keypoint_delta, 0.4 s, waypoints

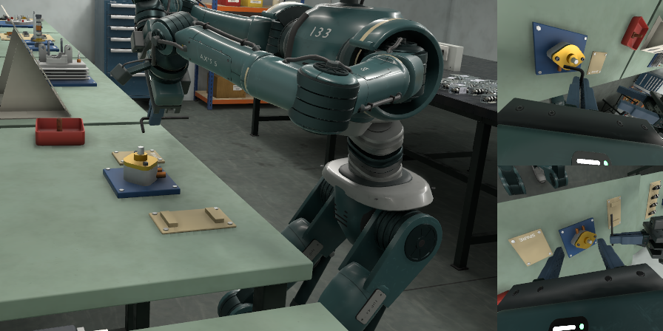R -169 237 1318, 19 85 -48, 32 -52 -79, 64. L -158 273 1184, -22 80 56, -29 -60 74, 5. Base. Camera 417, 2 29 96, 100 -7 0

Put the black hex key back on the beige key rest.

R475495531456517609496538508 L517515464523540444523525447 B500500500
